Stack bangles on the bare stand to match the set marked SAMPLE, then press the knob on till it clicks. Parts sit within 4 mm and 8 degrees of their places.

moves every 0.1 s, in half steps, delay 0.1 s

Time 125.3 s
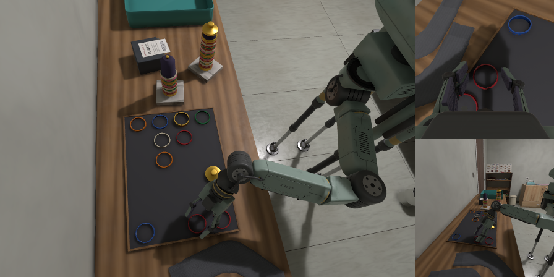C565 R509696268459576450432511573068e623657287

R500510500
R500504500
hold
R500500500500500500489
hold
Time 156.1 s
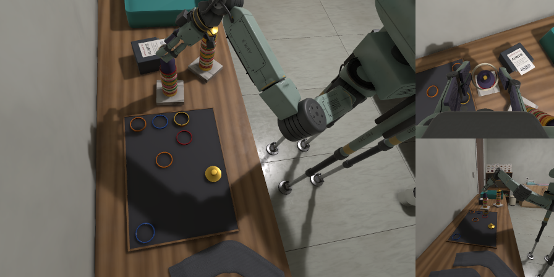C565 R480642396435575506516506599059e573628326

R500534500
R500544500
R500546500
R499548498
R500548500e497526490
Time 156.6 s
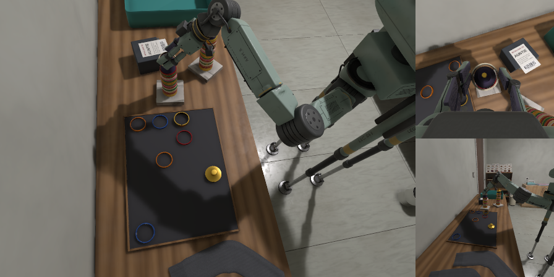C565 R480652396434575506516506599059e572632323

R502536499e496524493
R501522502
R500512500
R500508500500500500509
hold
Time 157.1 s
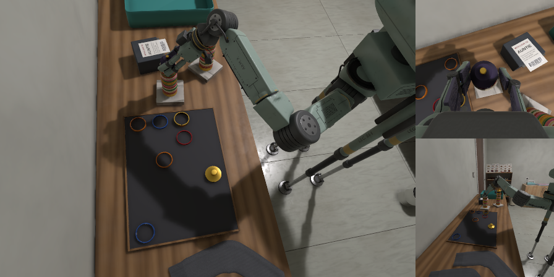C565 R480660396434575506516506599059e572637322

hold
hold
hold
hold
R521496497
R543492494
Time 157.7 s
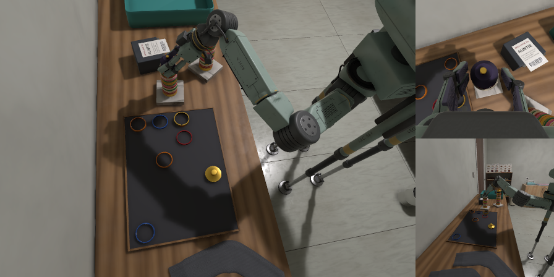C565 R480660396435575506516506599068e572637321

R556490484
R560498477500496500500
R550518462500486500500
R534536451499474498500
R518542448498468497500
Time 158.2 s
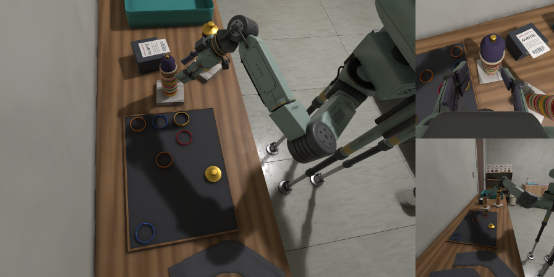C565 R494661389434575502508505599068e580635313

R512540452496464498500
R508540454497464499500e496500505
R506540455497464499500
R506542455498464497500
R506540455498464497500
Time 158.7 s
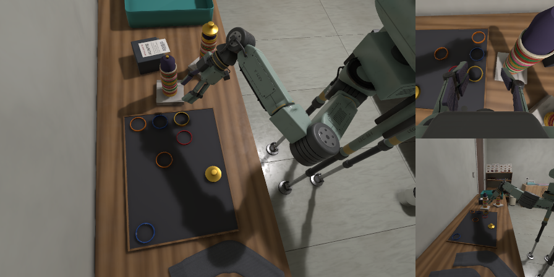C565 R497673375438575478475508596068e582635312

R507538457497464499500
R508540454497464499500
R507538452499464498500
R506534450498464497500
R509530447498468497500e495516499
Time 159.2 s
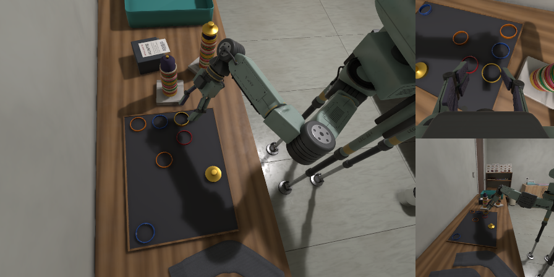C565 R499683362451576458444510582068e580636313

R509526447499476498500
R508518454500486500500
R506508471500494500500
R503502485
R500500493
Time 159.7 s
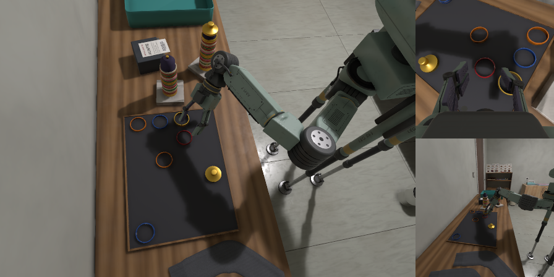C565 R500688351459576450432510572068e581639311

R500500496
hold
hold
hold
R493508492
R483518482
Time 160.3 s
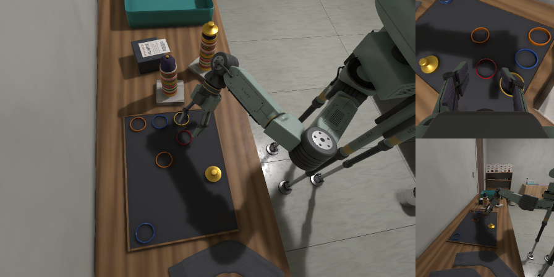C565 R500688350459576450432511572068e582639310

R477530476
R478538478
R486534487
R495526496
R501516502
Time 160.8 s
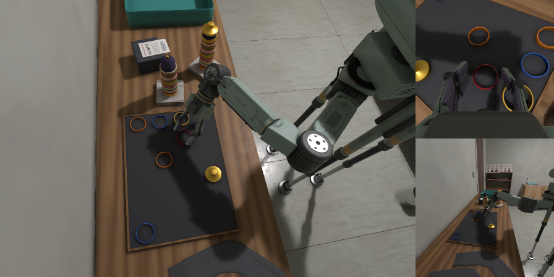C565 R495696345459576450432511572068e582643309

R501510502
R500504500
hold
R500500500500500500489
R500500500
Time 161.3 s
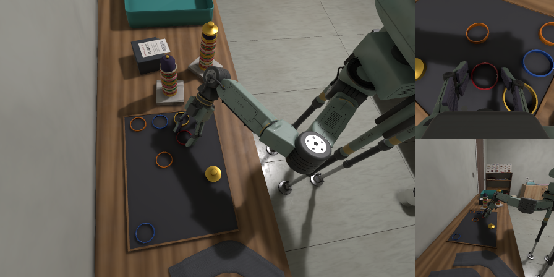C565 R496698345459576450432511572068e581644309

hold
hold
hold
hold
R498480501
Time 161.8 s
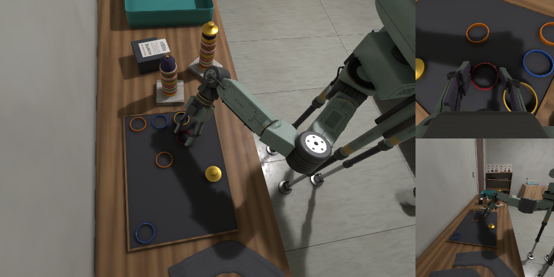C565 R496698345459576450432511572058e581644309

R498456504500502500500e502484503
R495430519500508500500e503474505
R491414533500516500500e502464511
R485412543501526502500
R485424546501532502500
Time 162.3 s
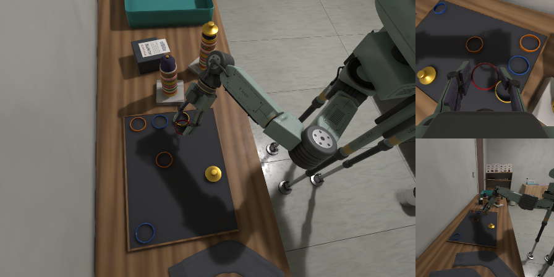C565 R494682350454576454439511578058e582638311

R486432547501536502500
R485434550501536502500
R483436551502536503500
R482438552504536502500
R482438549503536501500e494498506
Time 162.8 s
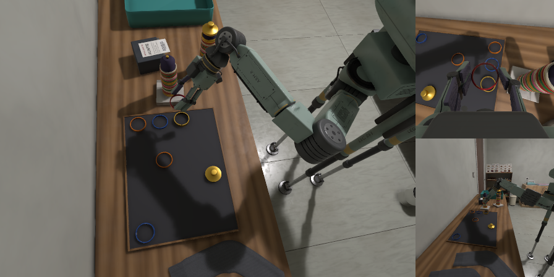C565 R490663364441576473468509594058e584631312

R483436551501538502500
R483440551501536502500
R482438557503536501500
R479442563503536501500
R476446567503532501500
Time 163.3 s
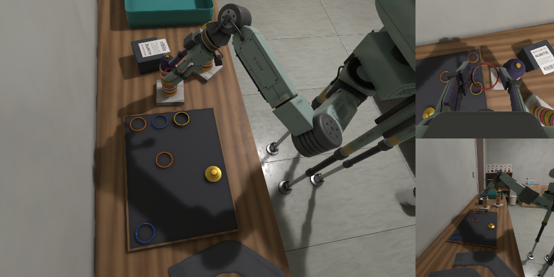C565 R485646379435576496502507600058e581629315

R476464571503522501500
R480488565
R485506546501502502500
R491512524
R498512508
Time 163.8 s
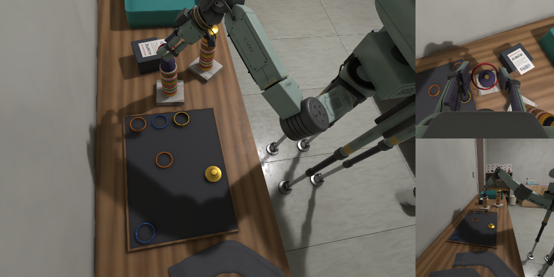C565 R480641395435576506516505599058e573627325

R499510503
hold
hold
hold
R502522499
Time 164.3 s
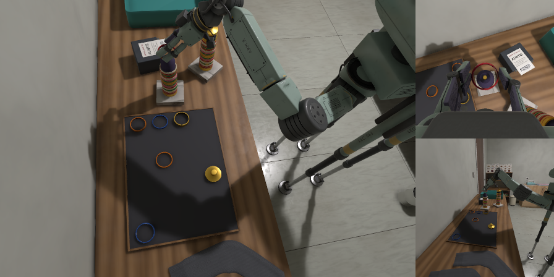C565 R480642396435575506515505599058e573627325

R502544499
R499554498
R500554500e496530489
R500542500
R500532500
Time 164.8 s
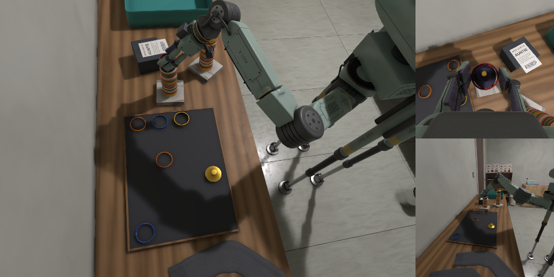C565 R480654396435575506515505599058e573633323

R500520500
R500512500500500500509
hold
hold
hold
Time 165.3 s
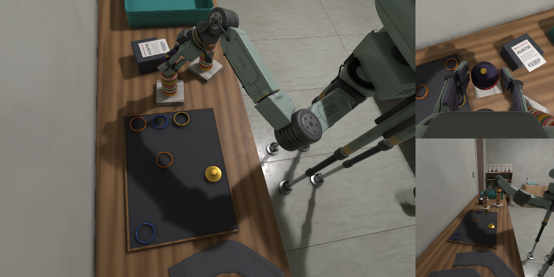C565 R480658396434575506515505599067e572635322

hold
hold
R521496497
R547492494
R569488488500498500500
R583492484499492498500
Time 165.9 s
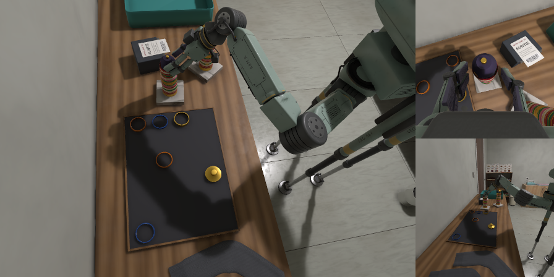C565 R487657395434575506515505599068e575634319

R571506480499480498500
R555522475497470499500e517486490
R540534473496466498500
R532538472498462497500
R528538472499462498500
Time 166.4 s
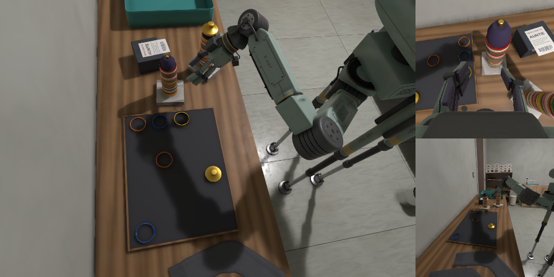C565 R503661388435575490492507599068e582630314

R523540473497462499500
R516546472496462498500
R508546474498464497500
R499546475498464497500
R492546474498464497500
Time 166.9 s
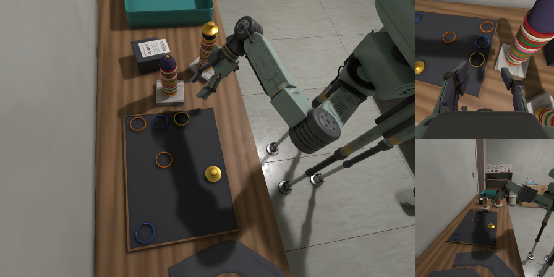C565 R507673380444576466457509590068e579628318

R484546477499464498500e467520526
R478544478499464498500
R472542475499468498500
R468536472499474498500
R472524475499484498500
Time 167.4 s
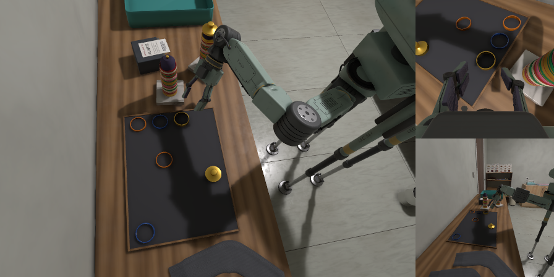C565 R501685373460576449431511571068e571632325

R480512481498494501500
R487504489
R493500495
R496500498
hold
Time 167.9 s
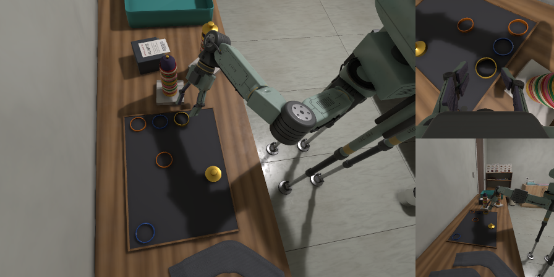C565 R497688370462576447427511568068e569634327

hold
hold
R492508491
R485518481
R479532475502500499500
R480538477
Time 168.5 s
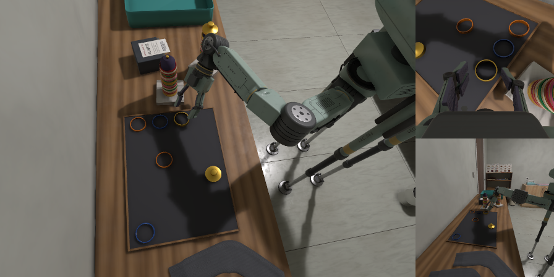C565 R495690368462576447427511568068e569635326

R487534485
R495526496
R500516500
R500510500
hold
